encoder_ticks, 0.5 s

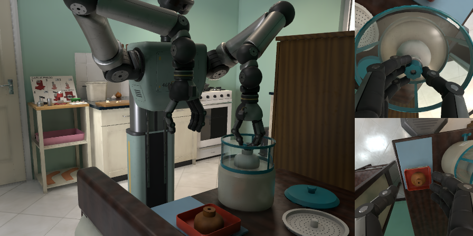R joints 131 36 -114 130 -70 26 92, 405 -147 1053, 0 0 -100, 0 100 0, 60, tips 0 -40 145, 23 40 146, 0 38 147, -23 40 146. L joints 129 21 -130 124 -51 18 -149, 425 110 970, 0 0 -100, -91 -42 0, 27, tips 0 22 145, 23 -13 145, 0 -23 147, -23 -13 145. Torso joints 727. Base. Camera 1180 -647 1252, -84 52 -18, 52 85 0
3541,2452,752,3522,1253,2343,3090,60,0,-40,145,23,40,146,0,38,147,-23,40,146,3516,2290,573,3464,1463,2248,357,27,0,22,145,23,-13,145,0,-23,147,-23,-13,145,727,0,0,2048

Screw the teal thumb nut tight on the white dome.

3541,2452,752,3520,1253,2343,3089,60,0,-40,145,23,41,146,0,38,147,-23,41,146,3527,2283,557,3463,1480,2247,243,12,0,17,144,23,-14,145,0,-18,146,-23,-14,145,726,0,0,2048
